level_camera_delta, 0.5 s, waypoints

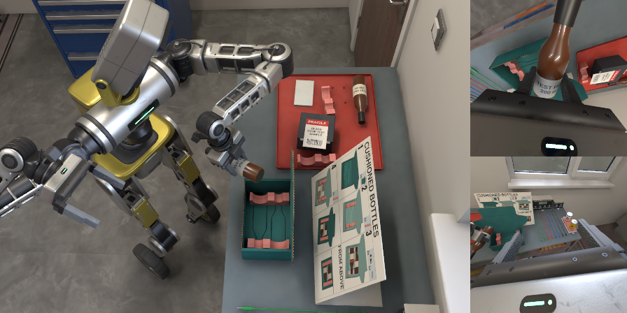R -342 903 446, 84 40 -37, -24 -34 -91, 110. L -81 1227 716, 28 96 -4, 56 -13 82, 46. Base. Camera 1438, -6 85 52, 100 7 0

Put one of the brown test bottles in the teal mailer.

R500500500500500500500 L545545428518565482490 B500500500
